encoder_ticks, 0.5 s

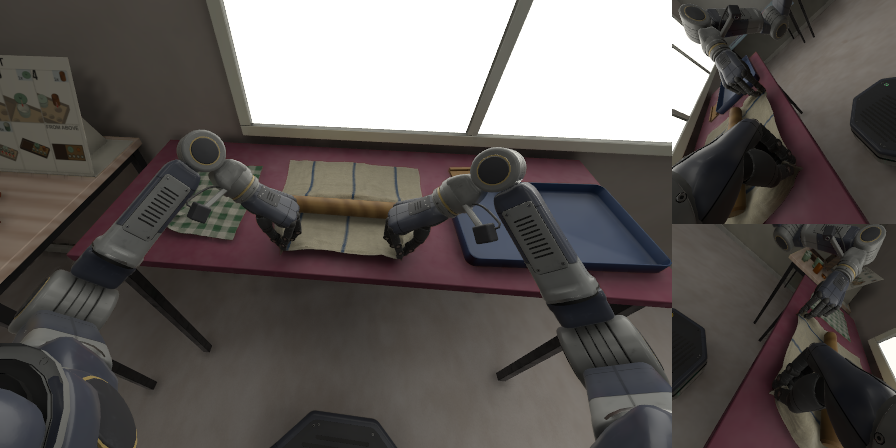R joints 33 57 -54 88 81 -94 -47, 469 -83 817, 0 0 -100, 0 100 0, 0, tips 14 39 125, 23 47 125, 2 47 125, -9 41 57, -22 41 52. L joints 49 63 -64 89 92 -93 -55, 462 165 816, 0 0 -100, 0 100 0, 0, tips 14 -38 125, 23 -48 125, 2 -48 126, -10 -40 61, -21 -39 55. Torso joints 425. Base. Camera 112 10 1284, 66 8 -74, 12 -99 0
2419,2696,1431,3053,2966,974,1515,0,14,39,125,23,47,125,2,47,125,-9,41,57,-22,41,52,2605,2763,1321,3061,3096,995,1423,0,14,-38,125,23,-48,125,2,-48,126,-10,-40,61,-21,-39,55,425,0,0,2048

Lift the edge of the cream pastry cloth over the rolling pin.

2456,2655,1420,3145,2954,956,1556,0,17,58,117,21,38,121,5,39,121,-11,43,56,-21,42,51,2652,2732,1313,3145,3089,981,1456,0,17,-60,117,21,-39,121,5,-39,121,-10,-41,57,-21,-40,52,425,0,0,2048
